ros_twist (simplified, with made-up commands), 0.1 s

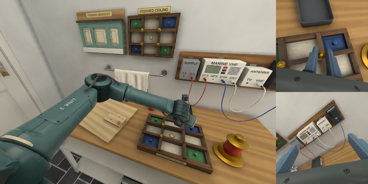R 345 -437 408, 100 4 -7, 1 -92 -40, 110. L 551 -60 105, 60 -24 -77, -37 -93 0, 18. Base. Head 21 30. Camera 114 32 501, 81 31 -50, 35 -94 0

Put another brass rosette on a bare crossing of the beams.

right_twist: {linear: {x: 0.000, y: 0.000, z: 0.000}, angular: {x: 0.00, y: 0.00, z: 0.00}}
right_gripper: {position: 0.110}
left_twist: {linear: {x: 0.003, y: -0.023, z: -0.079}, angular: {x: 0.00, y: 0.00, z: 0.00}}
left_gripper: {position: 0.000}
cmd_vel: {linear: {x: 0.000, y: 0.000}, angular: {z: 0.00}}
head: {pan: 0.00, tilt: 0.00}
